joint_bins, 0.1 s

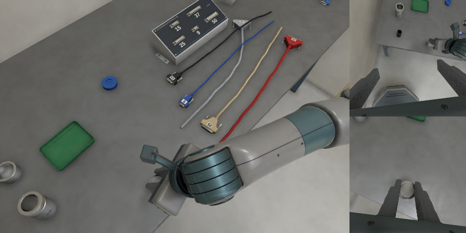R joints 47 38 -60 111 -143 86 55, 647 -199 886, 44 3 -90, 7 -100 0, 29. L joints 165 3 -147 136 122 -14 -88, 464 39 1217, 39 -19 -90, 9 -97 24, 128. Torso joints 782. Camera 515 -87 1475, 28 -42 -86, -83 -55 0

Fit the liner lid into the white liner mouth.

128 128 128 128 128 128 128 87 128 128 128 128 128 128 128 255 128
